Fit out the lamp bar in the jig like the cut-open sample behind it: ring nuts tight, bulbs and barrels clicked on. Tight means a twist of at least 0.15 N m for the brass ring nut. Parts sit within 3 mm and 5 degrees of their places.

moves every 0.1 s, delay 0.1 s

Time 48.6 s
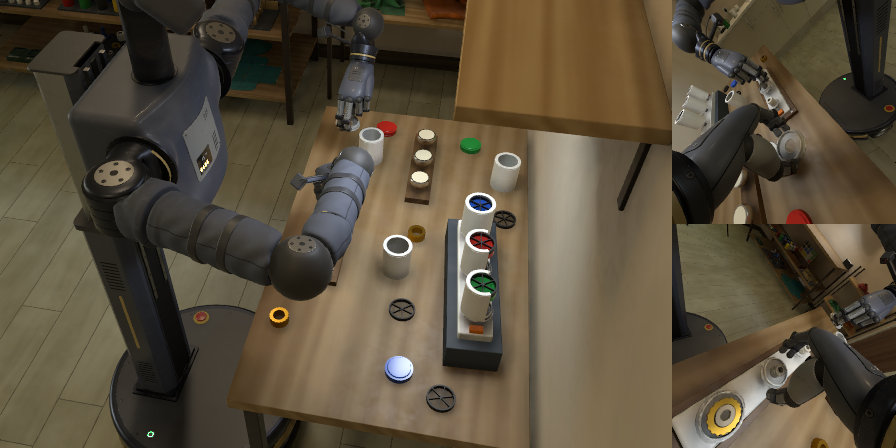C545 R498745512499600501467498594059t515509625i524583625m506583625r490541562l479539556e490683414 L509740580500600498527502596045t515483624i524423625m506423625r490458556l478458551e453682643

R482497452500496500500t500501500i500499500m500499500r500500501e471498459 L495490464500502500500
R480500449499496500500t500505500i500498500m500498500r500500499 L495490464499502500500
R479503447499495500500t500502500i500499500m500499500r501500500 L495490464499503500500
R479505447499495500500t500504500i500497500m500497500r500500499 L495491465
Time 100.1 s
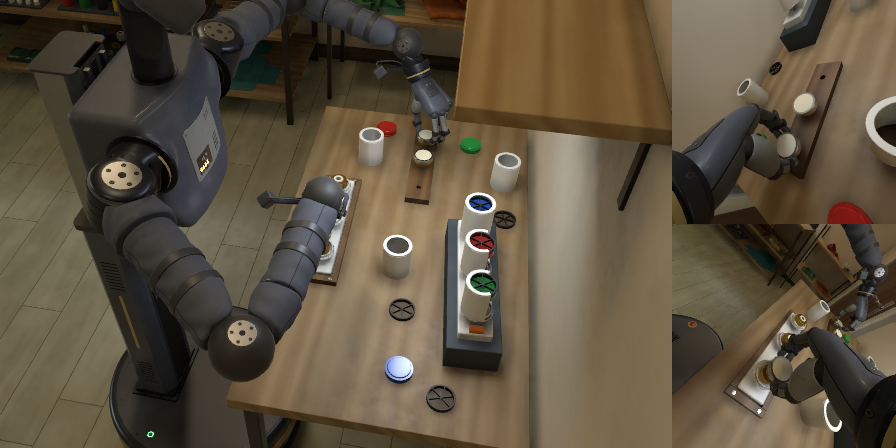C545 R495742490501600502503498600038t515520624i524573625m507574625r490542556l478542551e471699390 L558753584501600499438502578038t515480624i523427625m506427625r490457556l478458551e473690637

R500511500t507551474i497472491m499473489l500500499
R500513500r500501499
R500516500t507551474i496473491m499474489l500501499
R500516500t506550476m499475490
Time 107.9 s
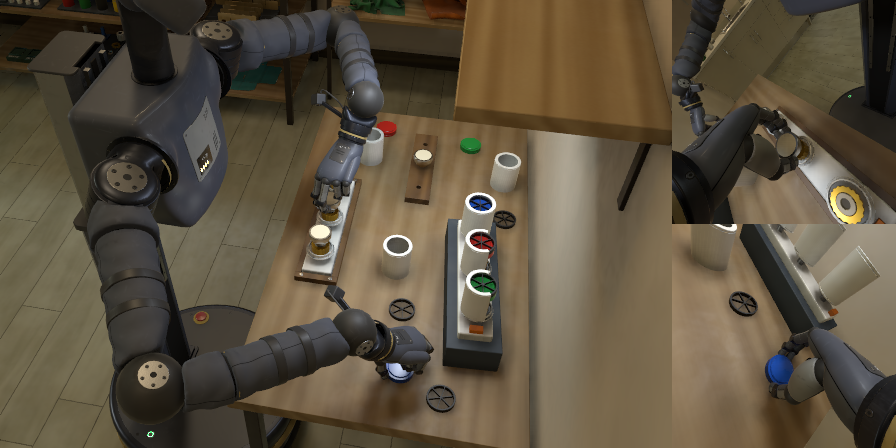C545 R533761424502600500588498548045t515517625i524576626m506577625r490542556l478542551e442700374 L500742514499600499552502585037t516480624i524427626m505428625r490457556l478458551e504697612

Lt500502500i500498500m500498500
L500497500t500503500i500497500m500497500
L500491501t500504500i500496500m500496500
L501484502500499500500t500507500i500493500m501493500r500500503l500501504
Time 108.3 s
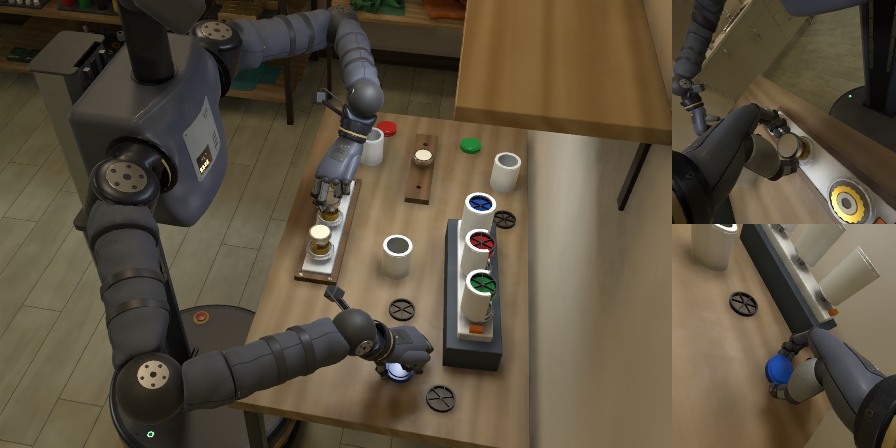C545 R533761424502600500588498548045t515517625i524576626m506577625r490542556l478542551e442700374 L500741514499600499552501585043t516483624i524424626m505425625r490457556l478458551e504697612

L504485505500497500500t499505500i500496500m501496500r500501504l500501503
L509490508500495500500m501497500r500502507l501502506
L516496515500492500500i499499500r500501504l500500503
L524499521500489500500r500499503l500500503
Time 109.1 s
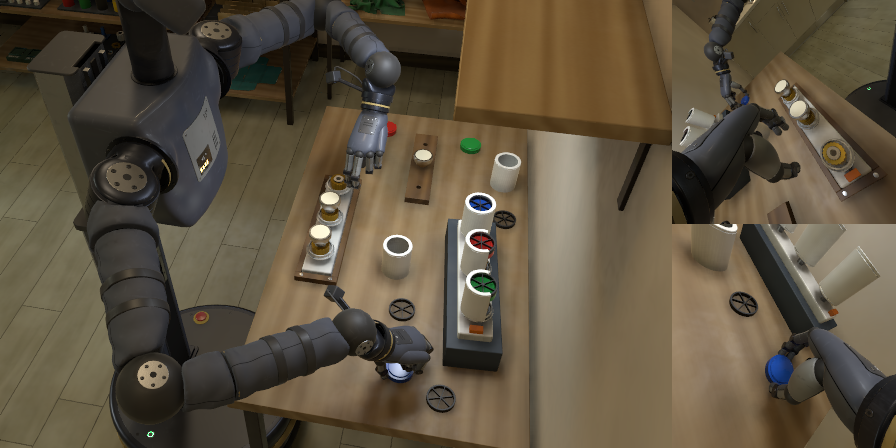C545 R533761424502600500588498548045t515517625i524576626m506577625r490542556l478542551e442700374 L517736530499600498526502596055t515488624i523418626m506419625r490459564l478460558e494693623

L541506536500482500500r500500502
L541506536500482499500r500501501
L540506537501481499500r500501501l501501501
L540506537501481500500
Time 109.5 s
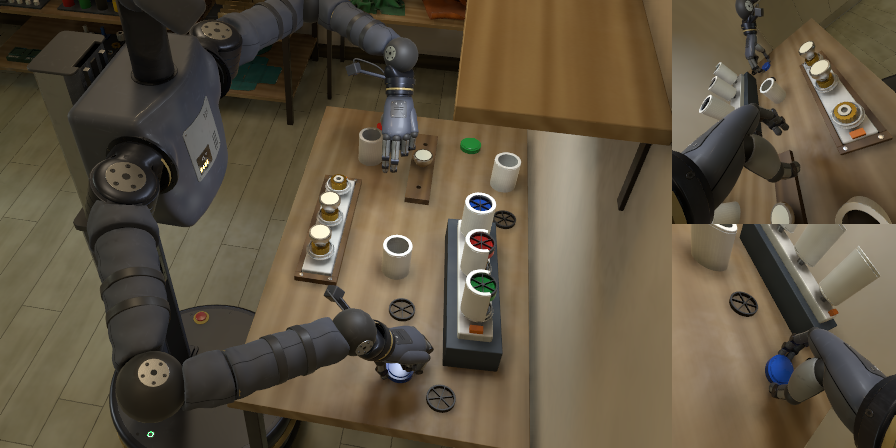C545 R533761424502600500588498548045t515517625i524576626m506577625r490542556l478542551e442699374 L534739546500600498499502600054t515488624i523418626m506419625r490459566l478460559e486691630

L540506535500482500500
L538506533500484499500
L529505526500487499500
L520503518501491499500
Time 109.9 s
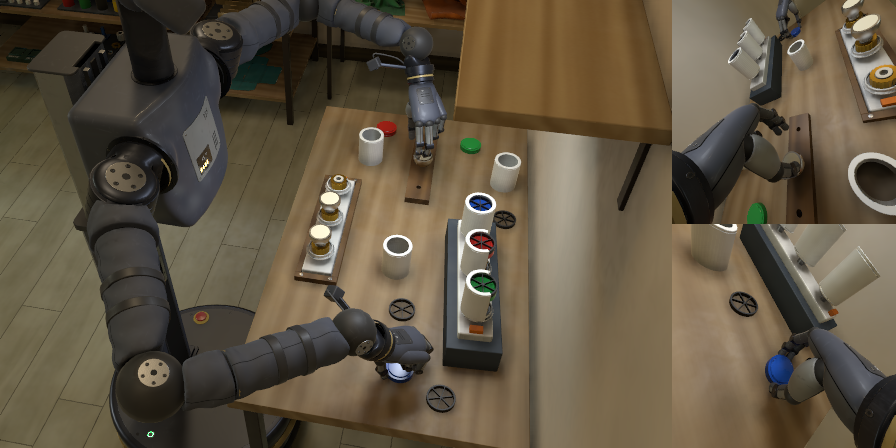C545 R533761424502600500588498548045t515517625i524576626m506577625r490542556l478542551e442699374 L550742561500600498474502597054t515488624i523418626m506419625r490460566l479461560e483691632

L511501509501495500500
L503500502500498500500
L500499500
hold
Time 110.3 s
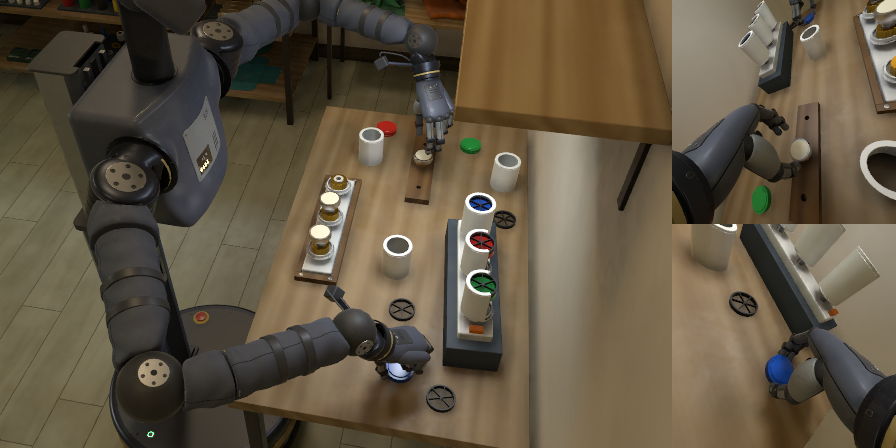C545 R533761424502600500588498548045t515517625i524576626m506577625r490542556l478542551e442699374 L554742564500600498468502595054t515488624i523418626m506419625r490460566l479461560e483692632

hold
hold
L500512499
L500523499
L500526499
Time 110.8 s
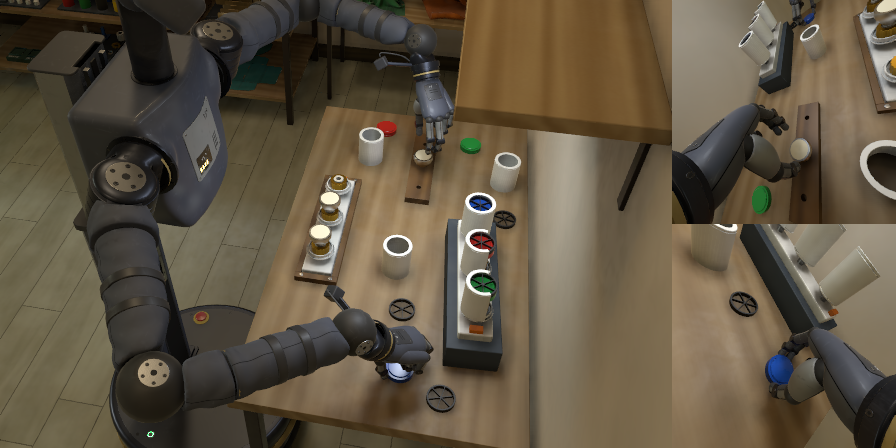C545 R533761424502600500588498548045t515517625i524576626m506577625r490542556l478542551e442699374 L554744564501600498468502595054t515488624i523418626m506419625r490460566l479461560e483692632

L500521500e501502499
L500514500
L500506500t500496500i500504500m500504500
L500503500t500488500i500512500m500512500
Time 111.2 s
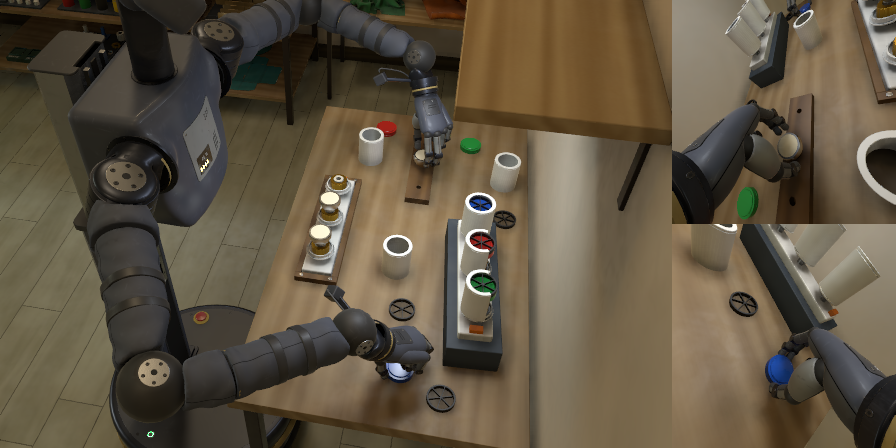C545 R533761424502600500588498548045t515517625i524576626m506577625r490542556l478542551e442699374 L554753564500600498468502595054t515488624i523418626m506419625r490460566l479461560e483693631

L500502500
Lt500496499i500501499m500502499r500500499
Lt500493499i500501499m500501499r500500498l500499498
Lt501487497i500504499m500504498r500500497l500500497
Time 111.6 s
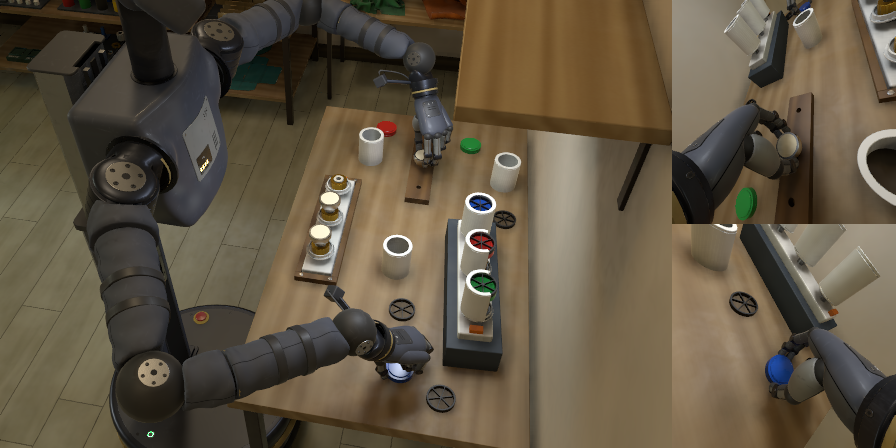C545 R533761424502600500588498548045t515517625i524576626m506577625r490542556l478542551e442699374 L554753564501600498468502595040t515482625i524426626m506427626r490460566l479461560e484694631

L500499500t501487497i499506499m500506498r500500497
L499491500500501500500t501486497i499508499m500508498r500500497l501500497
L497483498500503500500t501487498r500500497
L492483496500505500500r500500497l501499498
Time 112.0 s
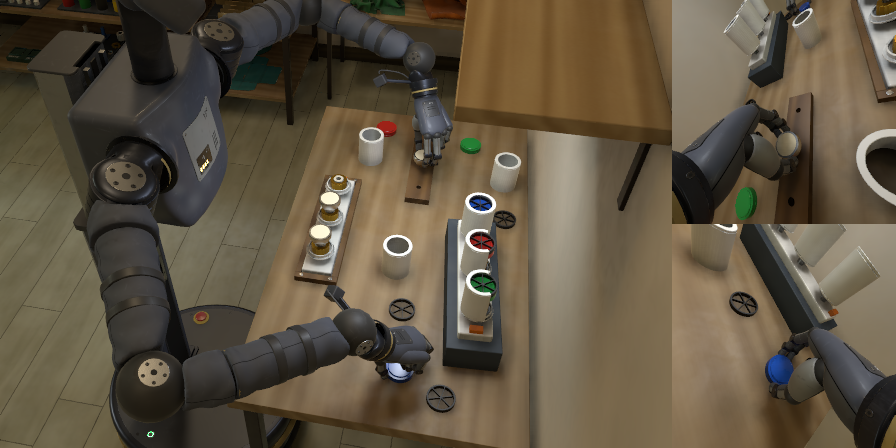C545 R533761424502600500588498548045t515517625i524576626m506577625r490542556l478542551e442699374 L554752564500600498468502595039t515480624i524425625m506426625r490460563l479461556e483694631

L485487493500508500500r500500497l500500498
L476489488500512500500t501486498l500500498
L468489484500516500500t501485497r500499497l500500498
L463489481500519500500
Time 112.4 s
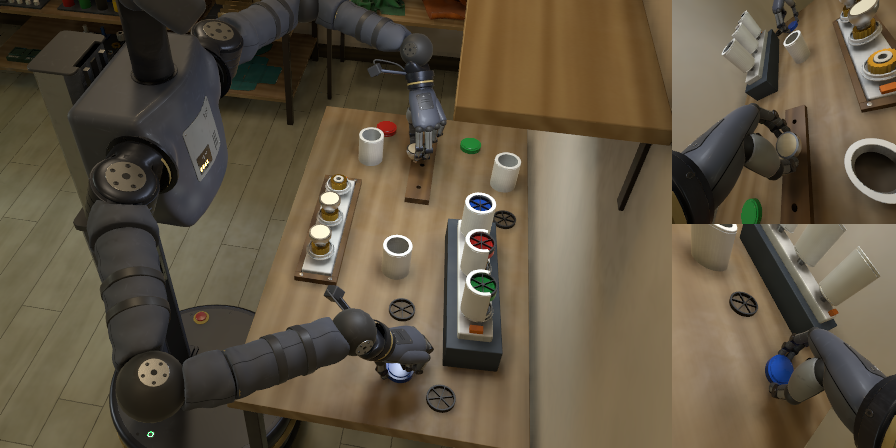C545 R533761424502600500588498548045t515517625i524576626m506577625r490542556l478542551e442699374 L548746561500600498480502598039t515480624i524426625m506427625r491460559l479460554e482692632

L461489481500520500500
L461489481500519500500r499499499l500499499
L461489480500519501500
L461489480500519501500
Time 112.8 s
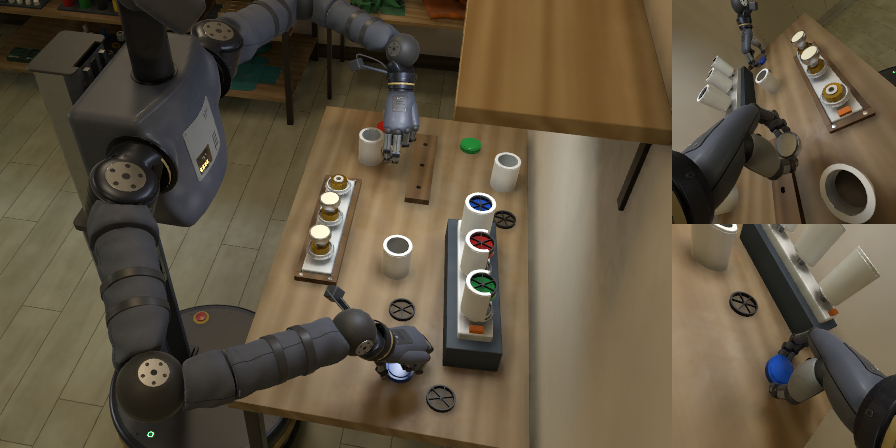C545 R533761424502600500588498548045t515517625i524576626m506577625r490542556l478542551e442699374 L532741553501600498508501600039t515480624i524426625m506427625r490459557l479460552e481691633

L462489480500520501500r500499499l500499499e506496498
L461489481500519501500
L463490481500519500500
L468491484500516500500
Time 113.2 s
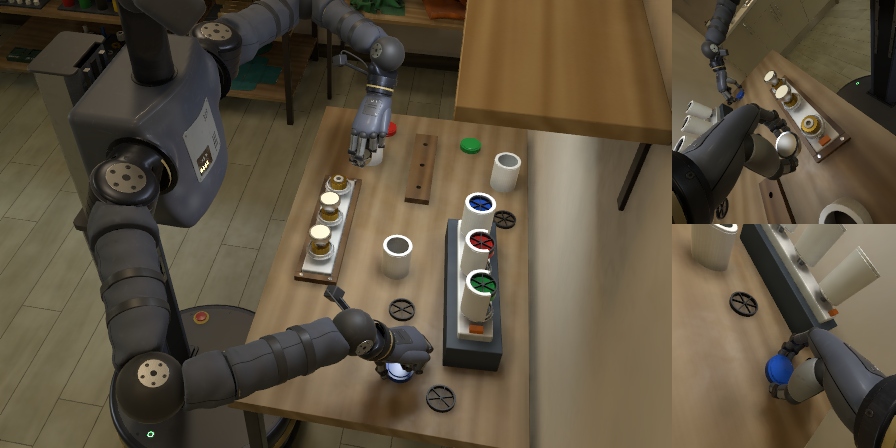C545 R533761424502600500588498548045t515517625i524576626m506577625r490542556l478542551e442699374 L515737544500600499536501593039t515480624i524426625m506427625r490458556l478459551e483690632

L476493488500512501500
L487496494
L496499498
hold
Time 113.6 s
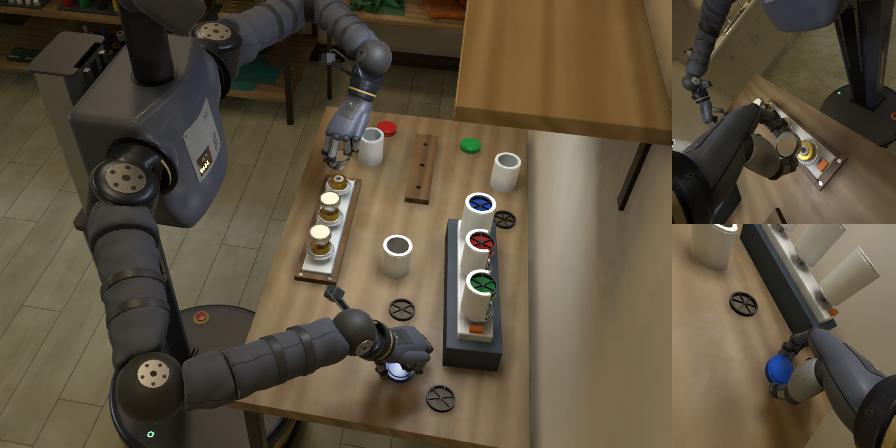C545 R533761424502600500588498548045t515517625i524576626m506577625r490542556l478542551e442699374 L505734539499600499552501585039t515480624i524426625m506427625r490458556l478459551e487691629

Rt502515498r500501500
L501501500
L500507500
L500514500501501501500
L500514500
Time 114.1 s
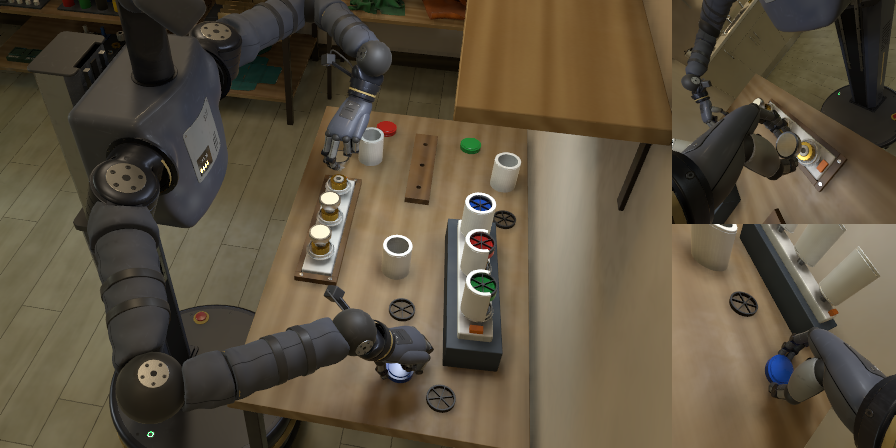C545 R533761424502600500588498548045t516517625i524577626m506577625r490543556l478542551e442699374 L505735539499600499552501586039t515480624i524426625m506427625r490458556l478459551e487691629

L500511500
L500508500
L499506500
L500504500
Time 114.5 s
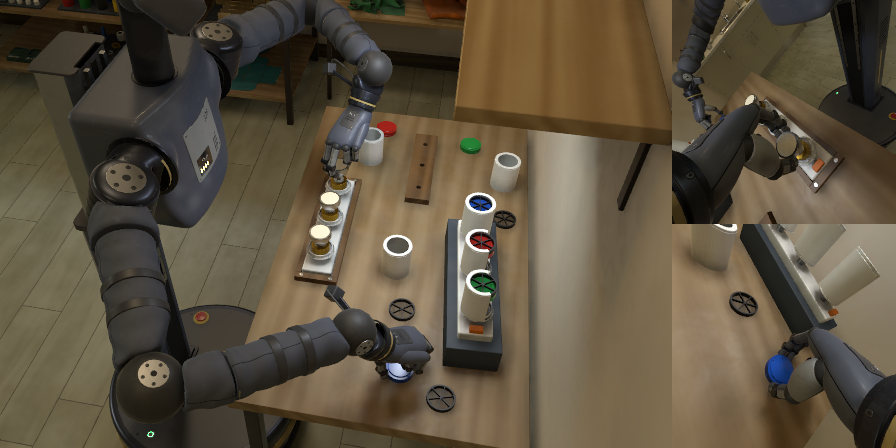C545 R533761424502600500588498548045t516517625i524577626m506577625r490543556l478542551e442699374 L504740539498600500552501585039t515480624i524426625m506427625r490458556l478459551e487693629

L500504500
hold
L500501500
hold
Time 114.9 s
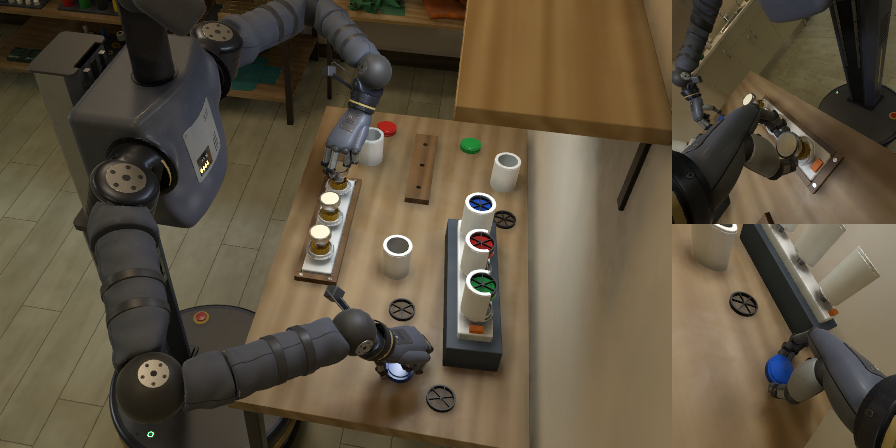C545 R533761424502600500588498548045t516517625i524577626m506577625r490543556l478542551e442699374 L504742539498600500552501585038t515480624i524426625m506427625r490458556l478459551e487693629

hold
L500502500t502473492i499514497m500513496r500499501l500500501
Rt500515497 L500504500t504457482i498522493m499521492
L500507500t506450476i497527492m499525490
L500510500t506449475i497528491m499526489r500500499
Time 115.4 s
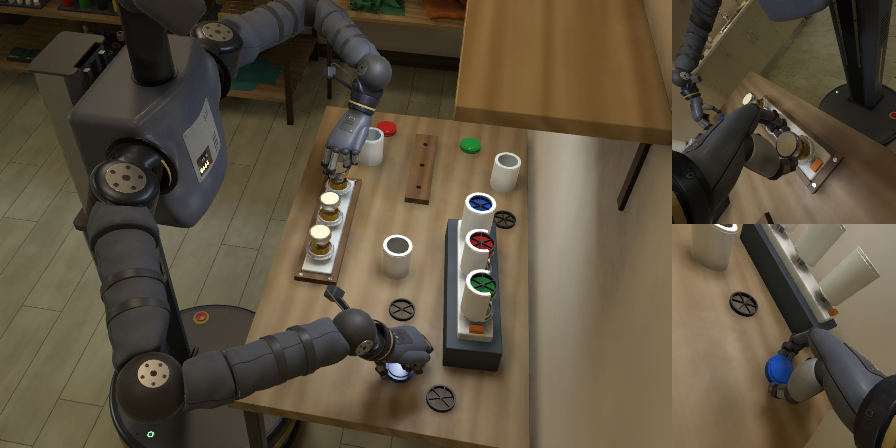C545 R533761424502600500588498548045t516517625i524577626m506577625r490543556l478542551e442699374 L504742539498600500552501585037t515479624i524426625m506427625r490457557l478458552e487693629

L500513500l500500499
L500515500
L500516501t505451476i496526492m499525490
L500514501t505453479i496523493m499523492
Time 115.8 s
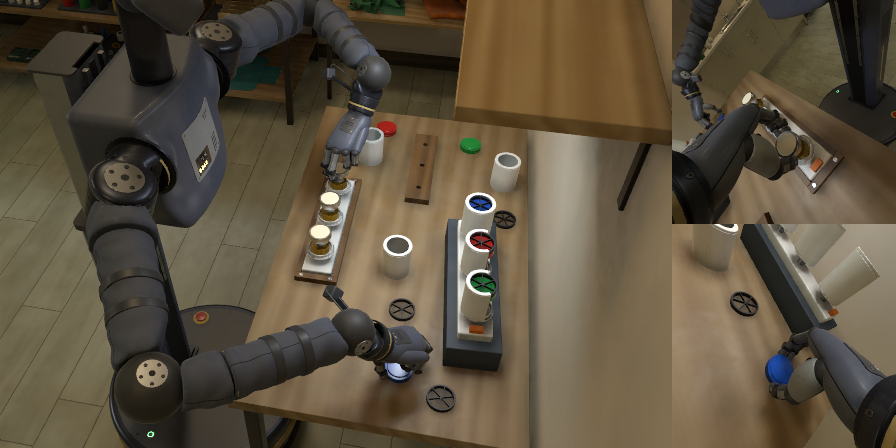C545 R532761424502600500588498548045t515517624i524577626m506577625r490543556l478542551e442699374 L505743539499600499552501585036t516479624i525427625m507428624r490457556l478458551e487694629

L500509501501500501500t505455481i496522494m499521493
R502500500 L500503501t505456482i496521494
L500499501t504457482m499520493
L500496501t504458483i497521494
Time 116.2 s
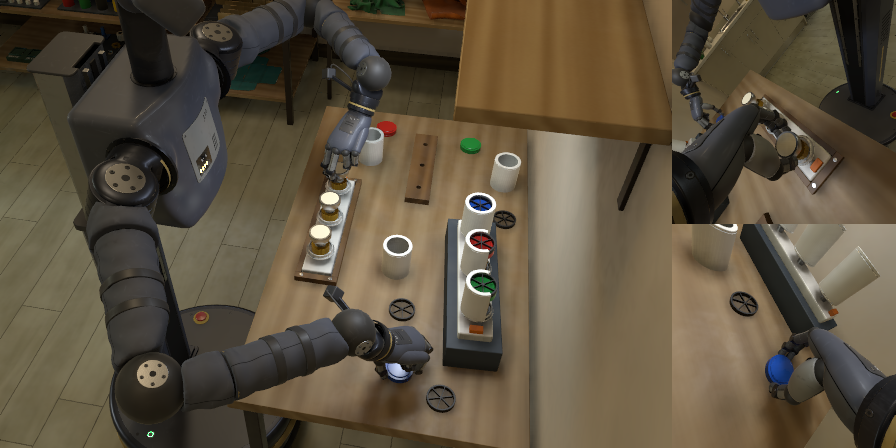C545 R533761424502600500588498548045t515517624i524576626m506577625r490543556l478542551e442699374 L504743539498600500552501585037t515479624i525427625m507428624r490457556l478458551e487694629

L500496501t504459484i497520494m499520493
Lt504460485i497520495
Lt504461486m499519494
hold
R500499500 Lt503471491i498515496m499515495
R499493501 L500498500t501490498i499505499m500505499
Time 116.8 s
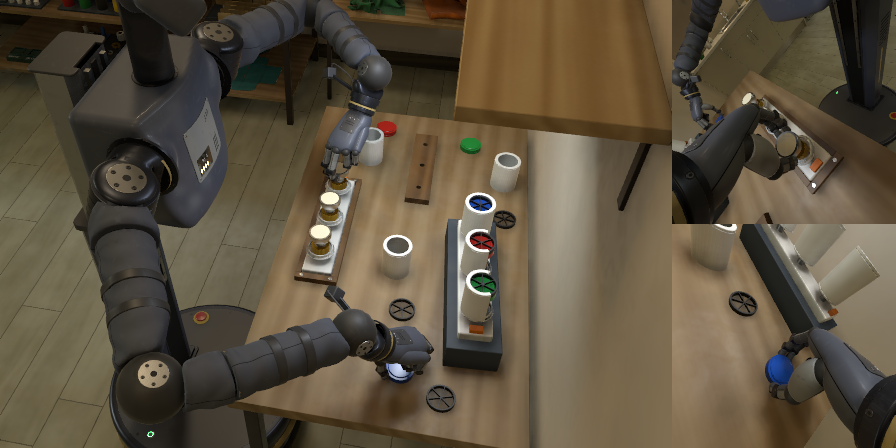C545 R533761424502600500588498548045t515517624i524577626m506577625r490543556l478542551e442699374 L504743539498600500552501585037t515479624i525427625m506427625r490457556l478458551e487694629

R499486502500499500500 Lt500501500i500499500m501500500
R498485504500497500500 Lt500502500i500498500m501498500
R496489507500496500500 L500497501t500503500i500497500m500497500
R493491511500494500500 L501490501500499500500t500504500i500496500m500497500
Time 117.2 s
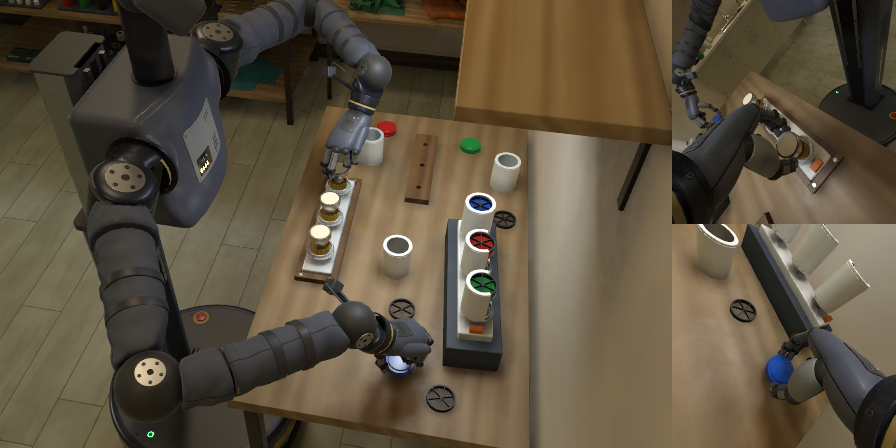C545 R532756425502600500586498550045t515517624i524577626m506577625r490543556l478542551e442698374 L505742539498600500552501585042t515481624i525424625m507425625r490457556l478458551e487694629

R491490516500492500500 L502483501500498500500t500508500i499493500m500492500r500500503l501501504
R488489522500490500500 L505485503500497500500t500506500i499496500m500494500r500501504l500501503
R486488527500488501500 L510491506500495500500t500503500m500497500r500502507l501502506
R484487530501487501500 L520496512500491500500t500505500i500496500m500496500r500501504l500501503
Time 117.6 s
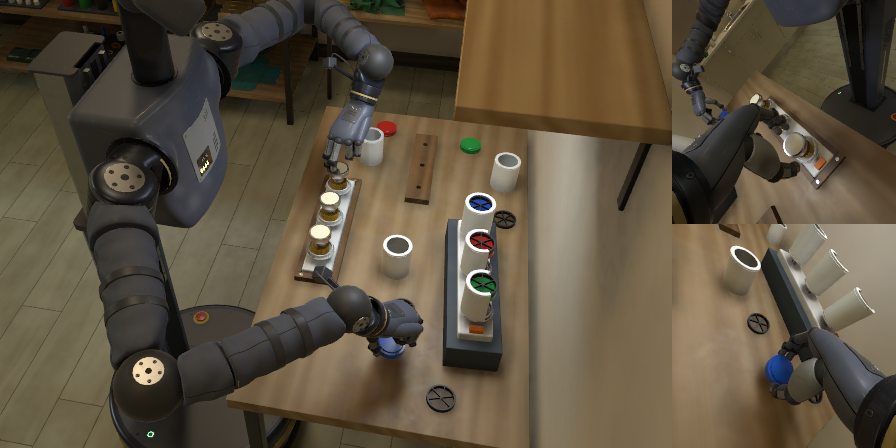C545 R528752432502600500579498561045t515517624i524577626m506577625r490543556l478542551e442697374 L506736540498600500549501587055t515488624i524419626m507418625r490458559l478460554e486692629

R483487531500486500500 L529499517500487500500t500504500i500496500r499499503l500500503e491495506
R483487532500486500500 L537503521500484500500r500500502l500500502e491496506
R483487531500486501500 L542506524500482500500r500500502e492498505
R483487531501486501500 L545509526500481500500e494500504
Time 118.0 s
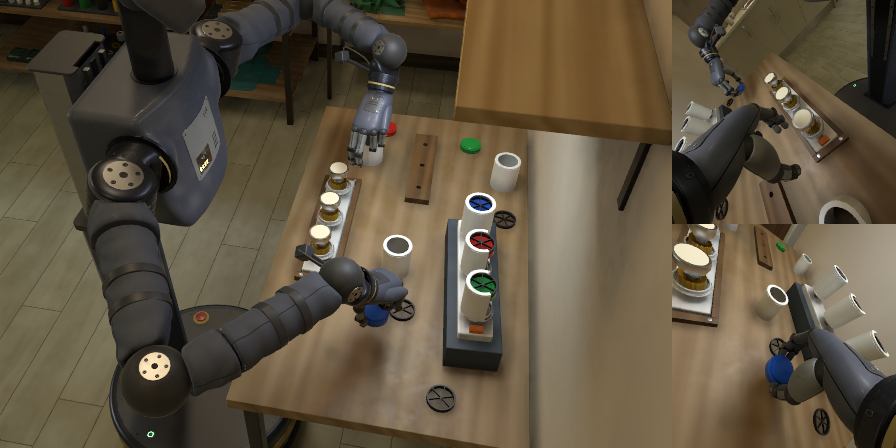C545 R520747446501600501565499576045t515517624i524577626m506577625r490543556l478542551e444695374 L519736548498600499531501595062t515492624i524415626m507415625r490459564l478460558e483690632

R483486531501486500500 L546509525500481499500r500501501l501500501e496499503
R483487531500487500500 L545509525500481499500r500501501
R483486531500487500500 L545509525500481499500r500501501
R483487531500486500500 L545509526500481499500
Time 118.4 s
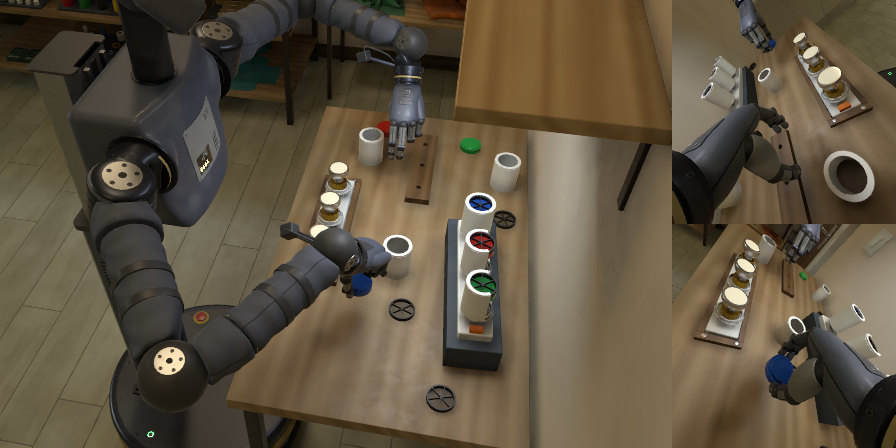C545 R513741459501600501549498587045t515517624i524577626m506577625r490543556l478542551e449695376 L539740559498600498503502600062t515492624i524415626m507415625r490460565l479461559e482690632

R483487531500486501500 L545509525500481499500
R484487531501486501500 L545509525501481499500
R483486531501486500500e521494511 L546509525501480499500
R483487531500486500500 L545509525500480499500
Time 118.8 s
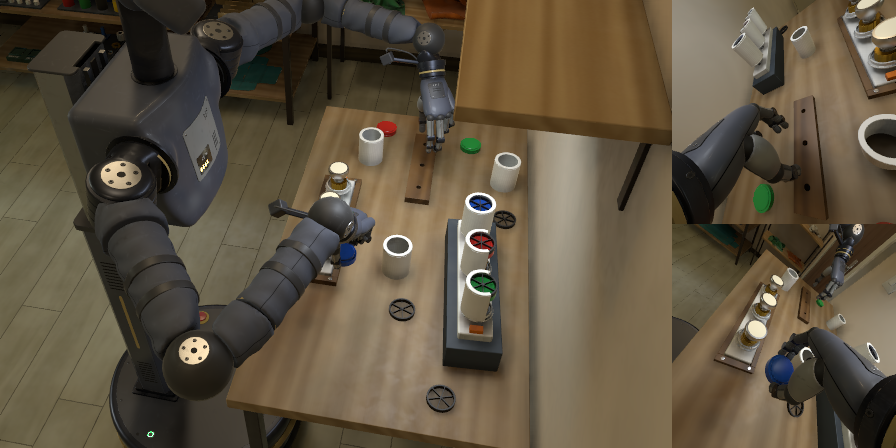C545 R506735472500600502529498596045t515517624i524577626m506577625r490543556l478542551e457695380 L558744570499600498474501597062t515492624i524415626m507415625r490460566l479461559e485692630

R483487531500487500500 L545509525500481499500
R484487529500487500500 L545509524500482499500e518502486
R486488526500488500500 L543509523501482499500
R489491520501491501500 L534506518501485499500
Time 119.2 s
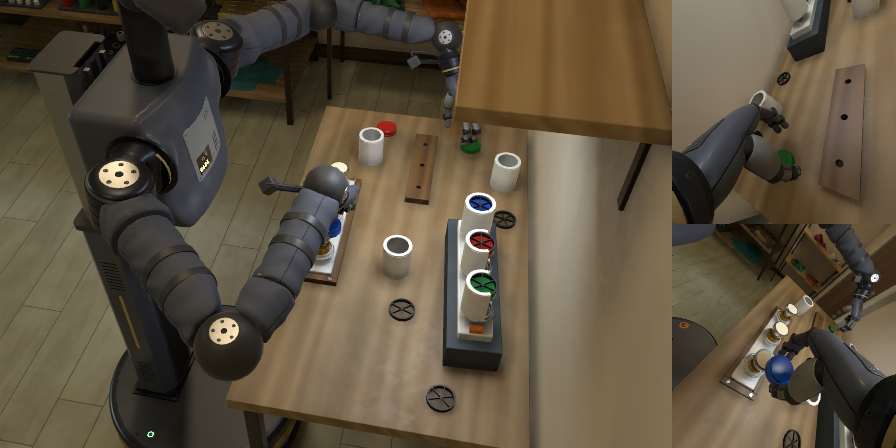C545 R498730485501600501510499599045t515517624i524577626m506577625r490543556l478542551e467692386 L577748581500600498449502586062t515492624i524415626m507415625r490460566l479461559e491694626

R492494514501494500500 L524504512501490499500
R496497507500497500500 L513501506500494499500
L504500501500498499500
hold
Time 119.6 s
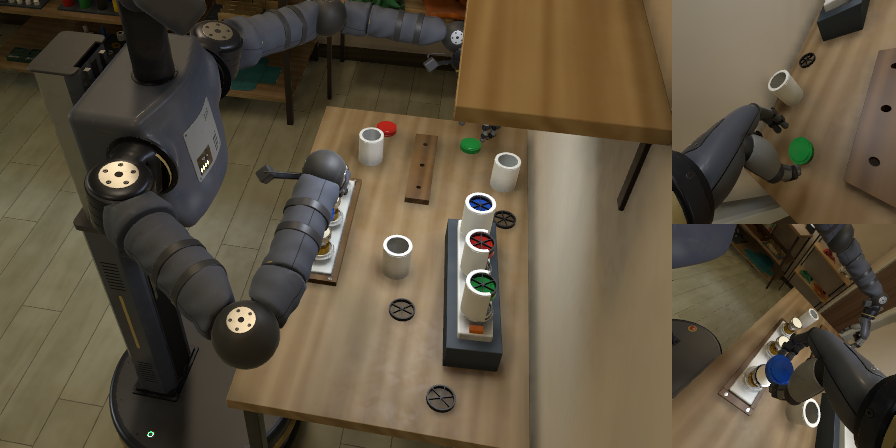C545 R496727490500600501502499600045t515517624i524577626m506577625r490543556l478542551e473692391 L586750586501600498437502578062t515492624i524415626m507415625r490460566l479461559e496695621

hold
R498512499 L500511500
R497523499 L500522500
R498524499 L500525499
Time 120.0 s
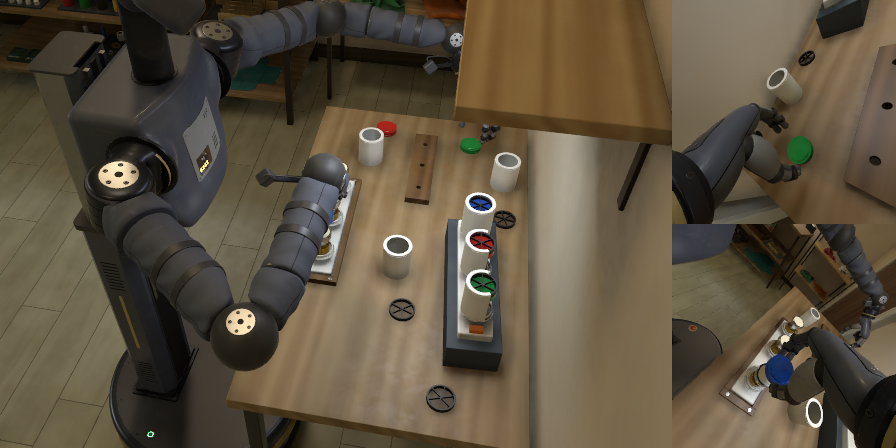C545 R495731490500600501502499600045t515517624i524577626m506577625r490543556l478542551e472693391 L586753586501600499438502578062t515492624i524415626m507415625r490460566l479461559e496696621

R499519500 L500520500
R499513500 L499513500
R499508500 L500507500t500496500i500504500m500504500
R500505500 L500503500t500488500i500512500m500512500
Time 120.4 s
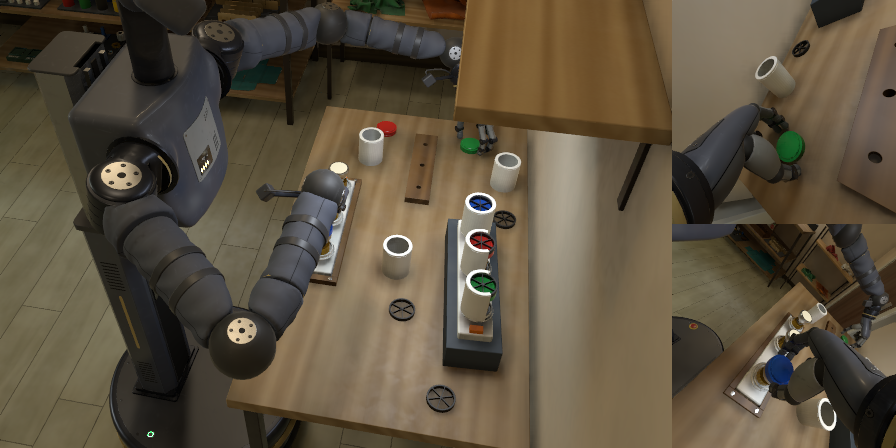C545 R495738490500600502503498600045t515517624i524577626m506577625r490543556l478542551e471697390 L586761586501600498438502578062t515492624i524415626m507415625r490460566l479461559e496699620

R500505500 Lm500512500
R500504500 Lt500498500i499501500m500501500
L500500500t501494499i499501499m500500499r500500499l500500499
R500501499 Lt501488498i499504499m500503498r500500497l500500497
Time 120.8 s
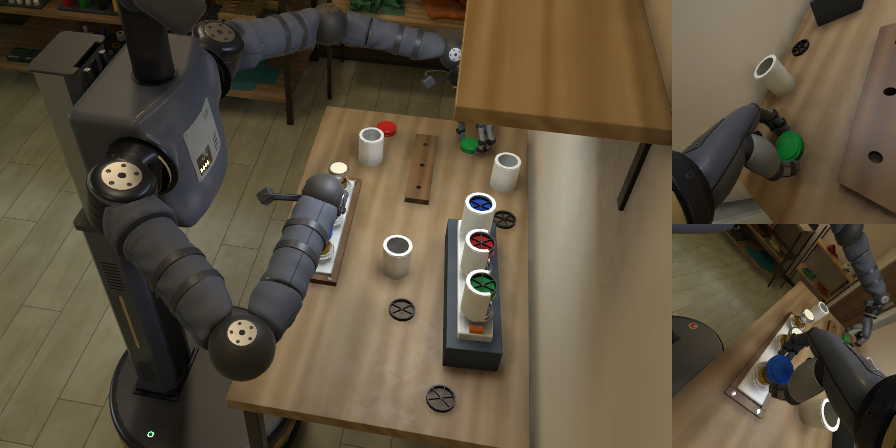C545 R495740490500600502502498600045t515517624i524577626m506577625r490543556l478542551e471698390 L586761586501600499438502578048t515486625i524422626m507422626r490460566l479461559e496700619

Lt501487498i500507499m499506498
Lt500487498i500509499m499508499r500500497
Lt500487498i499509499r500500497l501499498
Rt501511498i499494499m500495499 L500499500m500508499l501499498
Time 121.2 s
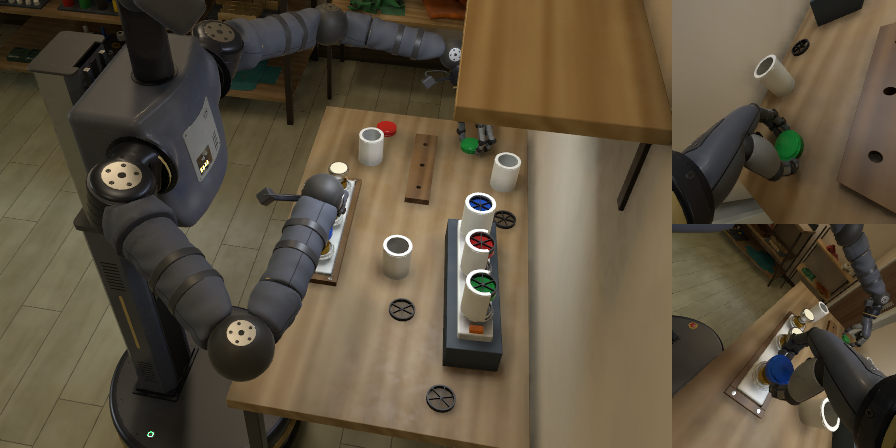C545 R495740490500600502502498600045t515517624i524577626m506577625r490543556l478542551e471699390 L586761586501600499438502578045t515483624i524423625m506423625r490460562l479460556e496700619

R500500500t500504500i500498500m500498500 L499492500r500500497l501499498
Rt500499500i500501500m500501500 L498485499500501500500t501486498r500500497l500500498
R500499500t500498500i500502500m500502500 L495484497500503500500
R500497500t500497500i500504500m500504500 L490488494500505500500r500499498l500500498
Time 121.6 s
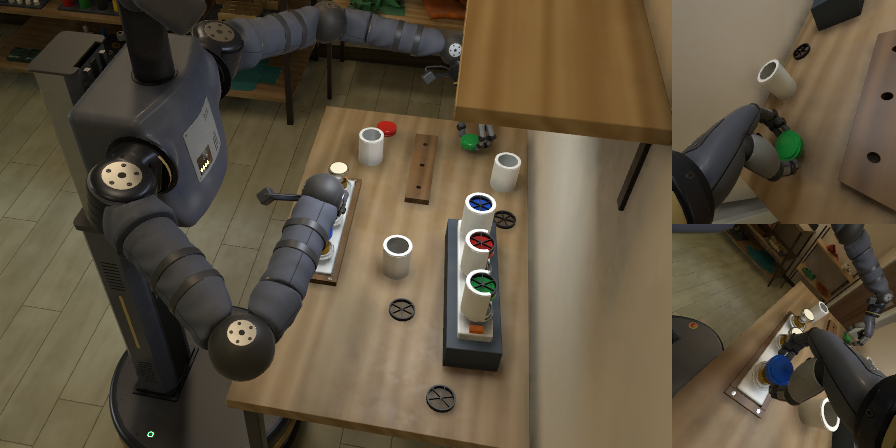C545 R495740490500600502503498600048t515515624i524578626m506578626r490543556l478542551e471698390 L586757586501600499438502579045t515483624i524423625m506424625r491460559l479460553e496699620

R500490499t500496500i500504500m500504500 L484490491500507500500e492492509
R501483498t500494500i500506500m500505500r500498504l500499504 L478490488500510500500
R503484494500501500500t500496500i500504500m500503500r500499503l500499503e498488496 L471488484500513500500r499499499l500499499
R507490489500502500500t500497500i500503500m500503500r500498507l501498506 L465487480500515501500
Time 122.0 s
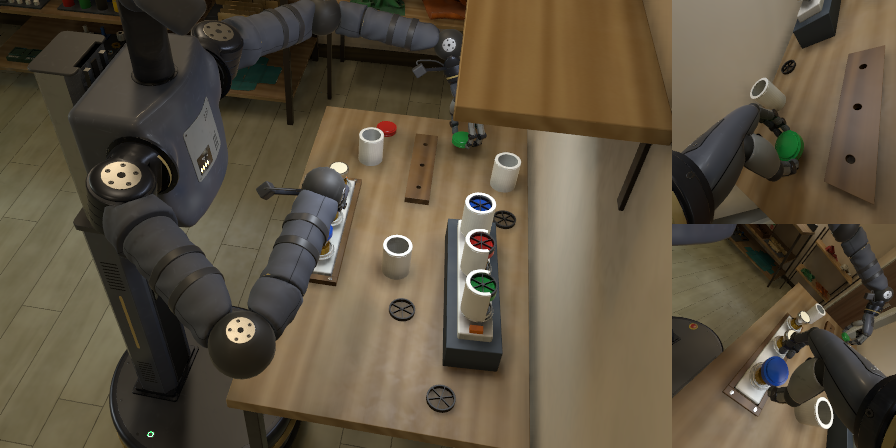C545 R495735489500600502503498600058t515511624i524583626m506584626r490542558l478541552e471697390 L578753581501600499449502586045t515483624i524423625m506424625r491459557l479459552e493696624

R513495481500502500500l500500503 L462487479500515501500
R519498472500503500500m500501500r500500504l500500503 L462487478500516500500t500486498r500499499
R525501463500505500500r500500502l500500502 L463487479499516500500
R529504457500505500500r500500502 L463487479499516501500
